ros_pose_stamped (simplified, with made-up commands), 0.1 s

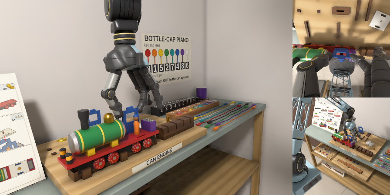R 707 121 148, -1 1 -100, 11 -99 -1, 52, tips 0 -39 176, 30 105 172, 0 36 178, -30 95 176. Camera 229 402 280, 80 -57 -19, -59 -81 -6
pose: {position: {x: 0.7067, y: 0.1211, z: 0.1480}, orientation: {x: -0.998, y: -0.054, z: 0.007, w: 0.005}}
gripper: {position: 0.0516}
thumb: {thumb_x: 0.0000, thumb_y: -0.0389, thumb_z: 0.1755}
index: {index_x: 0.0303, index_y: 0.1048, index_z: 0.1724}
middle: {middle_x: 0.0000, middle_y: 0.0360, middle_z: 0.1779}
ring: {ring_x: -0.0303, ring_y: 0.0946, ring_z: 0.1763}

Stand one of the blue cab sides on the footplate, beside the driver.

pose: {position: {x: 0.7067, y: 0.1210, z: 0.1480}, orientation: {x: -0.999, y: -0.054, z: 0.007, w: 0.005}}
gripper: {position: 0.0389}
thumb: {thumb_x: 0.0000, thumb_y: -0.0400, thumb_z: 0.1755}
index: {index_x: 0.0303, index_y: 0.1058, index_z: 0.1724}
middle: {middle_x: 0.0000, middle_y: 0.0360, middle_z: 0.1789}
ring: {ring_x: -0.0303, ring_y: 0.0943, ring_z: 0.1764}
